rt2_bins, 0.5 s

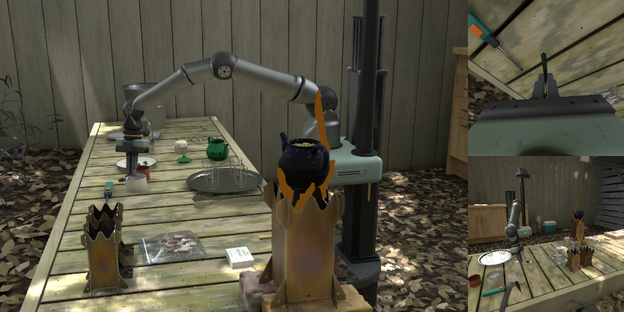R 730 -34 130, 10 19 -98, -89 45 0, 6. Base. Camera 647 1733 679, -16 -95 -28, -99 17 -2

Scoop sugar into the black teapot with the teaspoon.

0 128 128 128 128 128 128 255 128 113 128
